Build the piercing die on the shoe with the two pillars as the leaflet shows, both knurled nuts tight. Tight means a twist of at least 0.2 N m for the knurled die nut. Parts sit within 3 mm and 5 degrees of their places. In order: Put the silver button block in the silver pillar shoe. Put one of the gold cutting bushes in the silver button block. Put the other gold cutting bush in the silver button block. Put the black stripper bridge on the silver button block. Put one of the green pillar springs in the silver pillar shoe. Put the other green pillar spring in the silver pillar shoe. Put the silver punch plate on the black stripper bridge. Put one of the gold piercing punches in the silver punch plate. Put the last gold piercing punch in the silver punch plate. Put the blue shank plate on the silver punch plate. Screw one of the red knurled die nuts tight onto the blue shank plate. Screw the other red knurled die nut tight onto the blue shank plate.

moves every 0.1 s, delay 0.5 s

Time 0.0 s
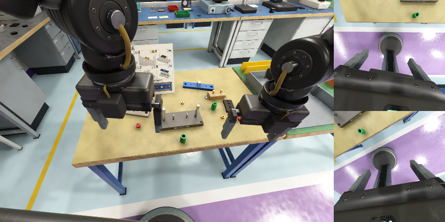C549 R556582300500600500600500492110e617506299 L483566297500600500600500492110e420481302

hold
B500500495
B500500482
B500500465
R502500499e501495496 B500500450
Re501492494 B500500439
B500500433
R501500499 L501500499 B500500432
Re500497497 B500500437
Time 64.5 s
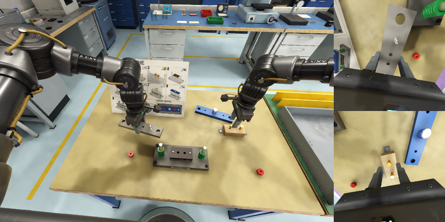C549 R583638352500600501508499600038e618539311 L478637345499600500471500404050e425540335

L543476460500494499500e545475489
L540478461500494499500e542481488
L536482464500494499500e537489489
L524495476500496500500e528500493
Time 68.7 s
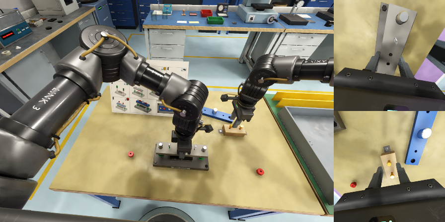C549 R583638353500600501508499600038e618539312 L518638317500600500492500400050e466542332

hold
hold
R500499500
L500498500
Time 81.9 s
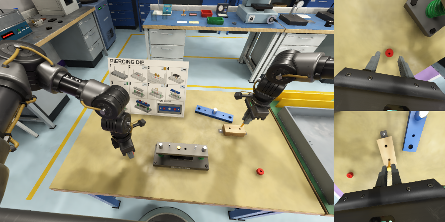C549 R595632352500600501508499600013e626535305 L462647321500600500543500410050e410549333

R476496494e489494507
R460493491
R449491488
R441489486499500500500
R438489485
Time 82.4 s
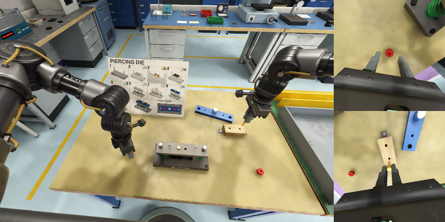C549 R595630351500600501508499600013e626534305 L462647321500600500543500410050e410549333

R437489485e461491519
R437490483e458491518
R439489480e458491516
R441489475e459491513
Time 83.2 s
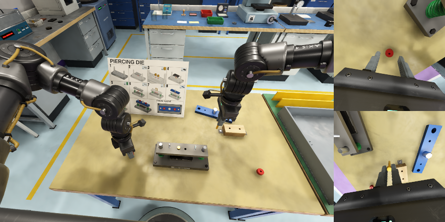C549 R554624341500600500508500600013e602528318 L462647321499600500543500410050e410549333

R471493468
R480495478
R490497488
hold
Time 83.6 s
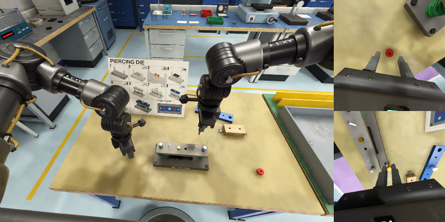C549 R533619329500600501508499600013e586525321 L462647321500600500543500410050e410549333

hold
hold
hold
hold
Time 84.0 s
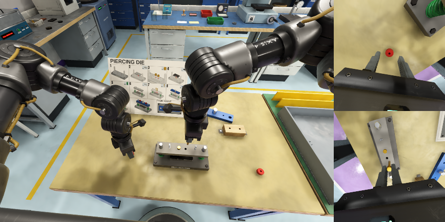C549 R522617318500600500508500600013e578524322 L462647321500600500543500410050e410549333

hold
hold
hold
R500500500
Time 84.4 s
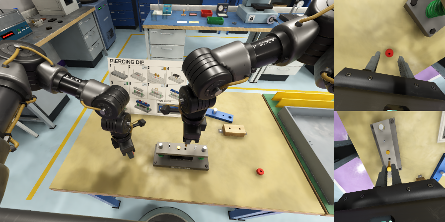C549 R522617317500600500508500600013e578524322 L462647321500600500543500410050e410549333

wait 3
R500509500501500500500
R500517500
R500520500
R500517500
hold
R500504499
hold
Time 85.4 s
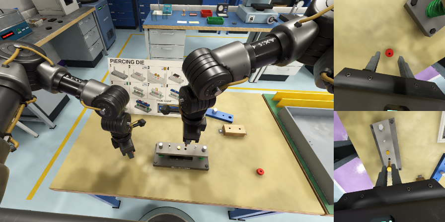C549 R522619317500600501508499600013e577526323 L462647321500600500543500410050e410549333

hold
R500507500e498503501
R500514500e496508502
R500520500
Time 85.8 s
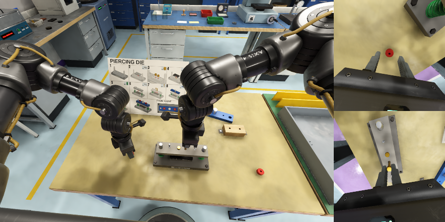C549 R522624317500600501508499600013e576530324 L462647321500600500543500410050e410549333

R500521500
R500518500
R500513500
R500507500
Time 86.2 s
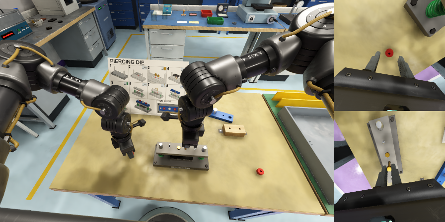C549 R522626317500600501508499600013e576531325 L462647321500600500543500410050e410550333

hold
hold
hold
R500502500500500500513
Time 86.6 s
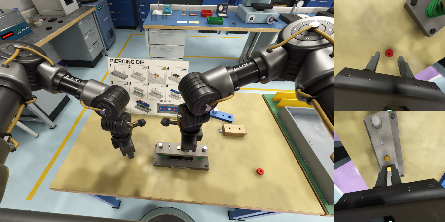C549 R522634317500600501508499600013e575537326 L462647321500600500543500410050e410550333

hold
hold
hold
R500496498
R500486498
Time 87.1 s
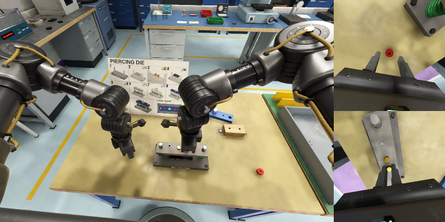C549 R522634317500600501508499600013e575538326 L462647321500600500543500410050e410550333

R502479509500501500500
R507480526500503500500
R512488543499505500540
R516495554499506500540e513494497
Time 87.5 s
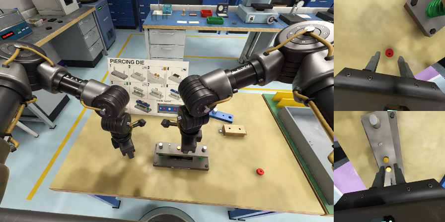C549 R522634318500600501508499600025e575537326 L462647321500600500543500410050e410550333

R520501557500506500540
R525505556500507500529
R532509551500507500500
R539513547501507500500
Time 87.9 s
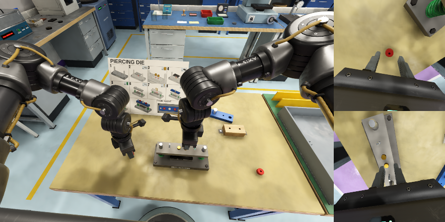C549 R523628324500600501510499599026e579533325 L462647321500600500543500410050e410550333

R543516543501506500500
R545518541501507500500
R545518541501507500500
R546518540501507500500e504513501
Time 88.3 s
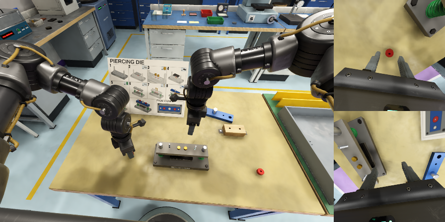C549 R532628345500600500519500598074e584534324 L462647321500600500543500410050e410549333

R543517538500506500500e499514502
R540516535501505499500
R533514529501505499500
R525510522
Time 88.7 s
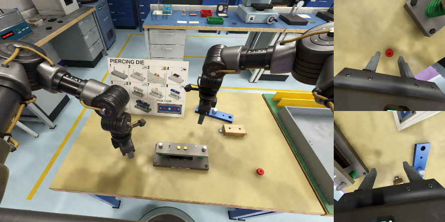C549 R548634363500600500528500596074e589540324 L462647321500600500543500410050e410549333

R515506513500502500500e493516502
R506503506
hold
hold
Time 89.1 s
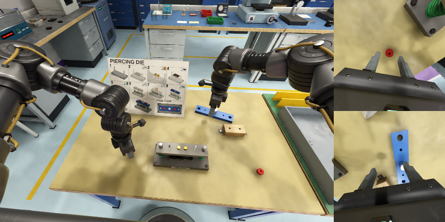C549 R565640377500600500535500594074e587546325 L462647321500600500543500410050e410549333

hold
hold
R500509500
R500519500
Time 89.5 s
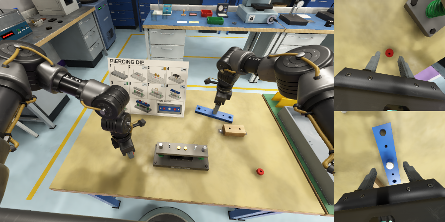C549 R570643382500600500538500593074e585550326 L462647321500600500543500410050e410550333

R500525499
R500525500
R500524500
R500521500
R500513500501501500500
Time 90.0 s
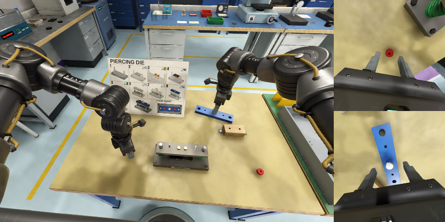C549 R570645382500600500538500593074e584553326 L462647321500600500543500410050e410550333

hold
hold
R500499500500500500460
R500499500500500500460
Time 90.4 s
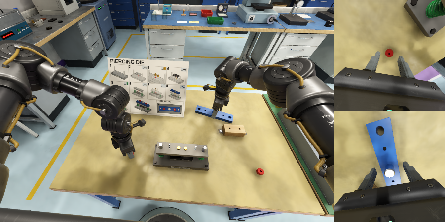C549 R570655382500600500538500593074e581560326 L462647321500600500543500410050e410550333

R500499500500500500460
R500500500500500500460
R500500500500500500460
R500500500500500500490
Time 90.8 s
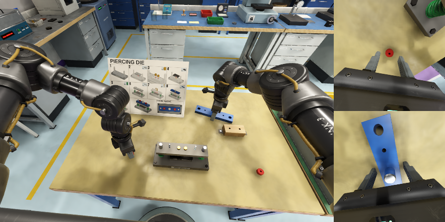C549 R570657382500600501539499592074e582561326 L462647321500600500543500410050e410550333

R500499500500500500490
R500493500500500500490
R500485500
R500475500
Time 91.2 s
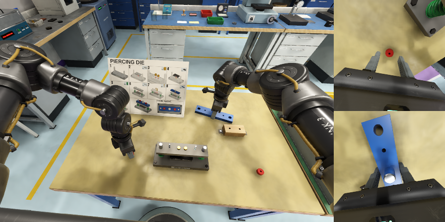C549 R570657382500600501539499592050e582561326 L462647321500600500543500410050e410550333

R500471499
R500471499
R499477499
R499487500
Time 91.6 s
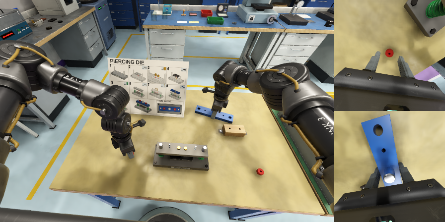C549 R570655382500600500538500592050e582560325 L462647320499600500543500410050e410549332

R500495500
hold
hold
hold
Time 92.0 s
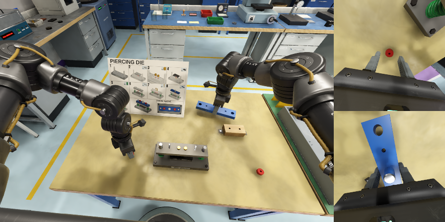C549 R570645382500600501538499592050e585553326 L462647321500600500543500410050e410550333

hold
R493493491500499500500
R484489480500497500500
R474482467500495500500e522478494
R467479458500494500500e519477494
R461476452500493500500e515476494
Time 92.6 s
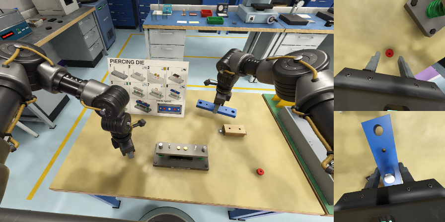C549 R570645382500600500538500592050e585552325 L462647321500600500543500410050e410550333

R459475449500493500500e507479496
R458475448499493500500e502481497
R458475448499493500500e494482499
R458476448499493500500e488481500
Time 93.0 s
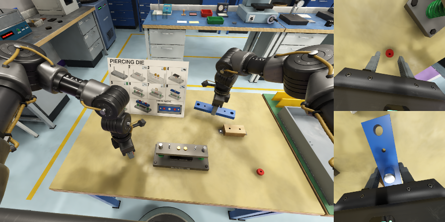C549 R563640373500600501534499594050e592545323 L462647320500600500543500410050e410549332

R458475448499493500500e479473500
R458475448499492500500e473471500
R458475448499492500500e469474500
R460478450499493500500e468480500
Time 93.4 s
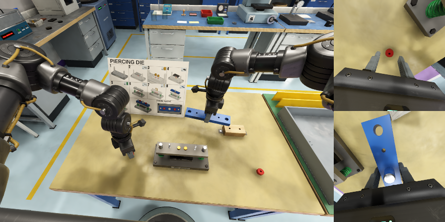C549 R548632354501600501526499597050e594538322 L462647321500600500543500410050e410550333

R464482455499494500500e467485500
R474495467499496500500e474497502
R484508480499497500500e480506503
R493511492e491508503
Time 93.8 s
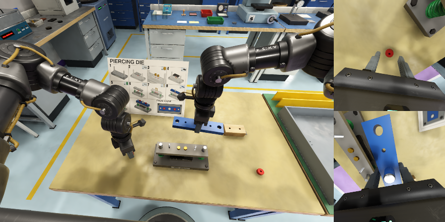C549 R531623334501600501516499599050e584528322 L462647321500600500543500410050e410549333

R498505498e497503501
hold
hold
hold
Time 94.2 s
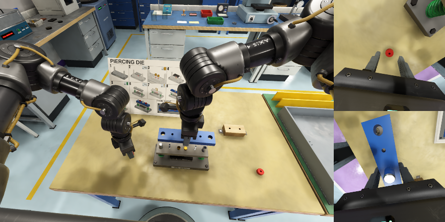C549 R519619319501600501509499600050e574526323 L462647321500600500543500410050e410550333

hold
hold
R500506500
R501512499501500500500
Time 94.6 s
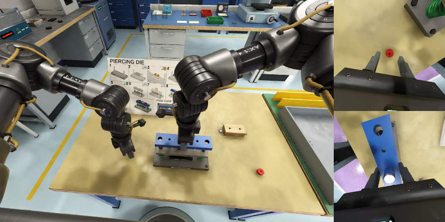C549 R518621317501600500508500600050e573527323 L462647320500600500543500410050e410549333

R501516499
R500513500
R500507500
hold
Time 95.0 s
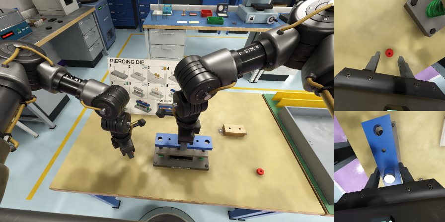C549 R518621318501600500508500600050e573528324 L462647321500600500543500410050e410549333

R500498499
hold
hold
R500506500
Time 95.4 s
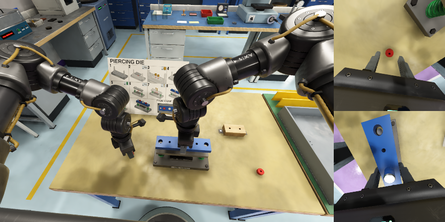C549 R518627318501600501508499600050e572532325 L462647321500600500543500410050e410549333

R500513500
R500516499
R500512499
R500506499
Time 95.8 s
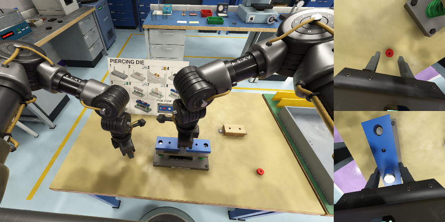C549 R518628318501600501508499600050e572532325 L462647321500600500543500410050e410549333

hold
R500500500
hold
hold
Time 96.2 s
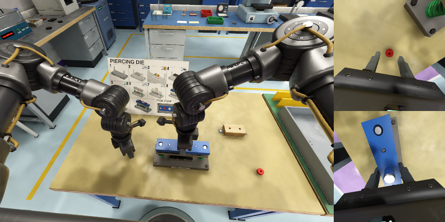C549 R518633317501600501508499600050e571537326 L462647320500600500543500410050e410549333

R500502500500500500512 L500508500
L499516499500501499500
L499521499
L500519500500500500460
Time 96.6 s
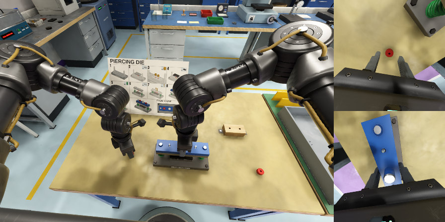C549 R518634318500600501508499600050e572538326 L462647321500600500543500410050e410549333

L500512500500500500460
L501504499500500500460
L500500500500500500460
L500499500500500500472
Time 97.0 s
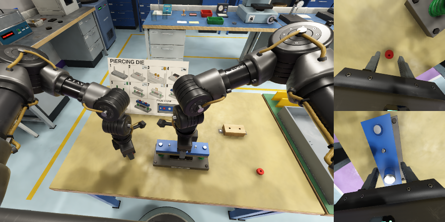C549 R518634318500600500508500600062e571538326 L461652320500600500543500409050e409554333

hold
R500498500
R500488500e501487498
R500475500
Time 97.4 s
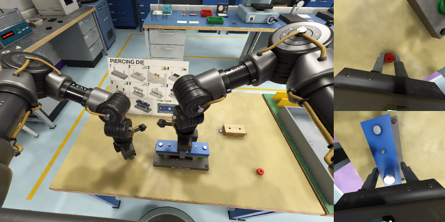C549 R518634318500600500508499600062e571538326 L462655320500600500543500410025e410557333

R501461500
R504455500500497500500
R513461502500486500500
R524472504500474500488 L501499500
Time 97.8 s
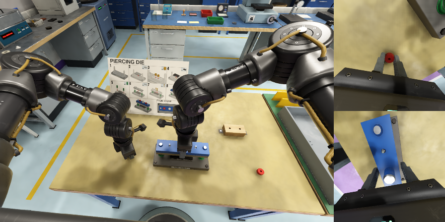C549 R518633318500600501508499600062e572536326 L461655320500600500543500410024e410556332

R533486506499466500500e533483490 L501493500
R536495507499464500500e535491491 L501485500
R536500506500463500500 L500477500
R535501505500463500500 L500474499
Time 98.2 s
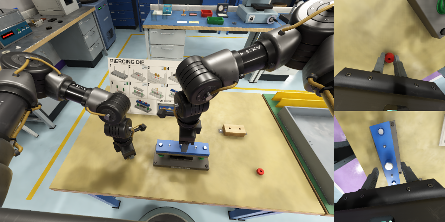C549 R520618318500600501501499600062e576524323 L462655320500600500543500410024e410557333

R535502503500463499500 L500476500
R535504501500463499500 L500482500
R534507499500463500500 L500490500
R534511497500463500500e530505489
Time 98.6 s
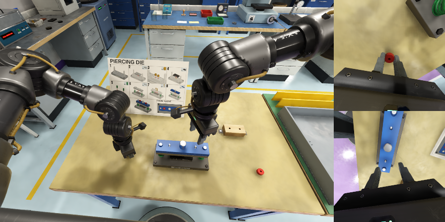C549 R533614320500600500455500590050e589520319 L461650320500600500543500410024e409553333

R534514493500463500500
R534516491500463499500
R533518488500463500500
R534520487500463500500
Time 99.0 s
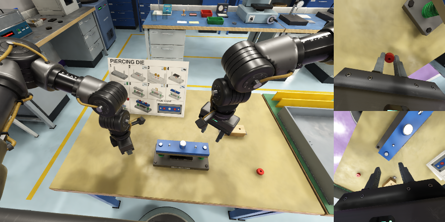C549 R547616321500600500417500557050e602521315 L462643321500600500543500410024e409547332

R534520486500463500500
R534521486500462499500e529515485
R533520486500463500500
R533520485500463500500
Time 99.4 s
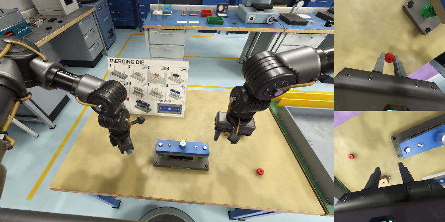C549 R560622318500600500400500510050e614526311 L462643320500600500543500410024e409546332

R533520486500463500500
R534521486500462500500
R534521486500462500500
R533521486500463500500e527516472
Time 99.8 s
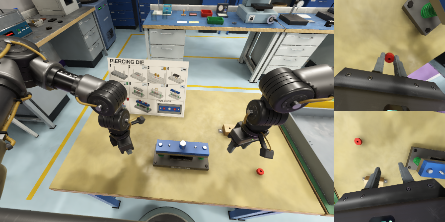C549 R573630313500600500408500460050e626533305 L461643320500600500543500410024e409547332

R532520486500464499500
R531519487500465500500
R526516488500470500500
R520512491500477500500e517518475
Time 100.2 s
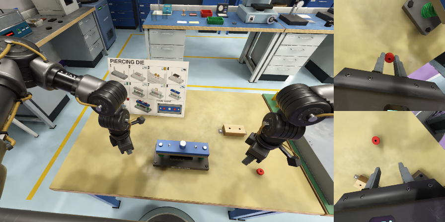C549 R587638307500600500439500420050e639541294 L461643320500600500543500410024e409547332

R511506495501487500500 Le503497500
hold
hold
hold
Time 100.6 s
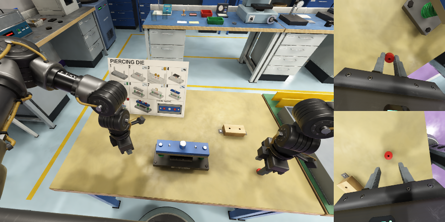C549 R599646302500600500481500402050e648547283 L462643320500600500543500410024e409547332

hold
hold
L503489500
L508478499500499500500
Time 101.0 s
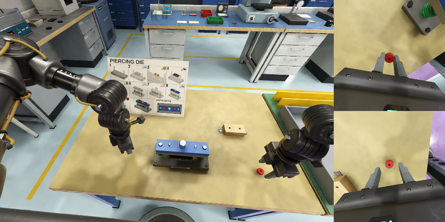C549 R601647301500600501493501400050e650549279 L461642320500600500543500410024e409545332

L523471499500497500500
L538471498500495500500
L550471498500494500500
L555471498500494500500e554473504
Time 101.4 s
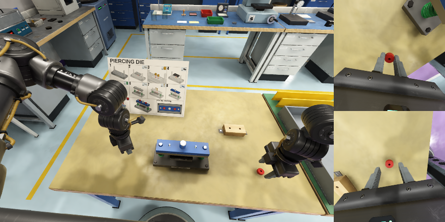C549 R601647301500600501492501400050e650549279 L462641320500600500543500410024e409544332

L557472497500494500500
L555472497500494500500
L552474497500494500500
L547479498500494500500
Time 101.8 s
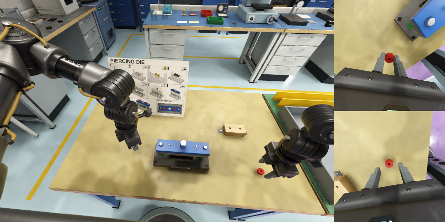C549 R601647301500600501492501400050e651549279 L474630320500600500548500412024e421536334

L533495498500496500500
L518508499
L506511500500499499500
hold
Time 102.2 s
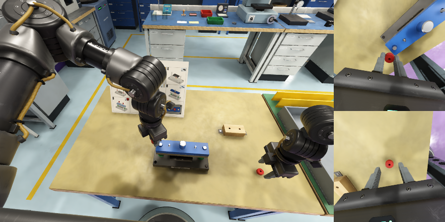C549 R601647301500600501492501400050e650550279 L496620319500600500555500416024e442527334

hold
hold
hold
hold
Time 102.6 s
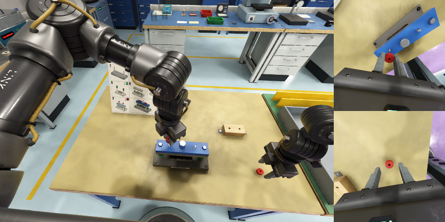C549 R601647301500600501492501400050e650549279 L505620319499600500558500419024e451528333

hold
hold
hold
hold
